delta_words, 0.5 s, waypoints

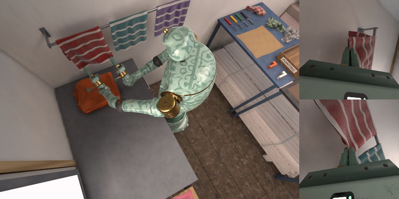R -277 920 689, -58 -57 58, 42 -82 -39, 3. L -463 930 609, -59 -57 57, 41 -82 -40, 3. Base. Camera 1996, 1 93 37, 100 -1 0

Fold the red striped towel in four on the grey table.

R right 9 up 7 tipnear 2 ccw 9 tipright 4 close 2 L right 10 up 8 near 15 tipnear 3 cw 1 tipright 3 close 2 B500500500
